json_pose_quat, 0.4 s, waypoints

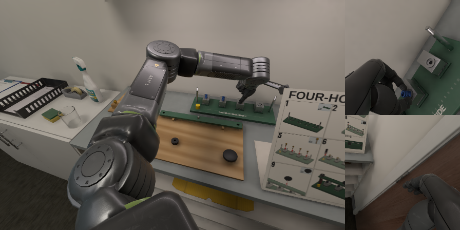R 348 -363 311, 0 0 -100, 100 0 0, 96, tips 15 -12 123, 21 106 124, 4 106 125, -13 107 122, -28 104 102. L 589 442 66, -11 24 -96, -89 -46 -1, 5, tips 15 -33 124, 16 -61 126, 7 -44 67, -10 -42 59, -22 -40 54. Base. Head 62 39. Camera 73 75 493, 31 69 -66, 88 -47 -7
{"right": {"position": [0.348, -0.363, 0.311], "rotation": [0.001, -0.707, -0.707, 0.000], "gripper": 0.096, "thumb": [0.015, -0.012, 0.123], "index": [0.021, 0.106, 0.124], "middle": [0.004, 0.106, 0.125], "ring": [-0.013, 0.107, 0.122], "little": [-0.028, 0.104, 0.102]}, "left": {"position": [0.589, 0.442, 0.066], "rotation": [0.075, -0.848, 0.514, 0.110], "gripper": 0.005, "thumb": [0.015, -0.033, 0.124], "index": [0.016, -0.061, 0.126], "middle": [0.007, -0.044, 0.067], "ring": [-0.010, -0.042, 0.059], "little": [-0.022, -0.040, 0.054]}, "base": [0.000, 0.000, 0.000], "head": [1.085, 0.684]}

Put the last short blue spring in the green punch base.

{"right": {"position": [0.349, -0.363, 0.311], "rotation": [0.000, -0.707, -0.707, 0.000]}, "left": {"position": [0.585, 0.446, 0.099], "gripper": 0.014, "thumb": [0.015, -0.026, 0.124], "index": [0.015, -0.068, 0.126], "middle": [0.007, -0.045, 0.071], "ring": [-0.010, -0.040, 0.063], "little": [-0.022, -0.040, 0.057]}, "head": [1.082, 0.683]}
